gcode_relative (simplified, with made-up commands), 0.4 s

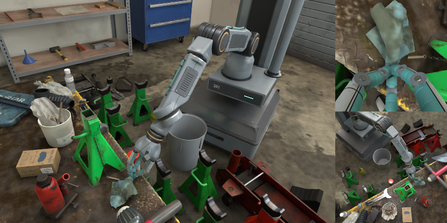R 822 -78 308, 53 -20 -83, -10 -98 17, 0, tips 0 -6 148, 7 2 149, -8 6 149. Camera 1205 296 980, -68 -43 -60, -56 83 4

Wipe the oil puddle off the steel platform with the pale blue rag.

G91 G1 X-1.4 Y-0.3 Z0.1 A0.0 B0.0 C0.0 S1.4
